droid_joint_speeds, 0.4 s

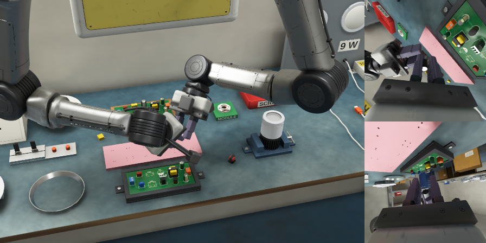R joints -25 22 -35 112 46 -90 76, 63 -75 918, -54 45 -71, -64 -77 0, 23. L joints 10 17 -121 110 -44 -83 -34, 20 -44 944, 54 -45 -71, -20 75 -63, 15. Torso joints 603. Base. Camera -817 129 1703, 75 -17 -64, -23 -97 0

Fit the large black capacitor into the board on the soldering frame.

[0.00, 0.01, 0.00, 0.00, 0.00, 0.00, 0.00, 0.76, -0.11, 0.24, 0.09, -0.24, -0.18, 0.35, 0.88, 1.00, 0.000, 0.000, 0.000, 0.000]
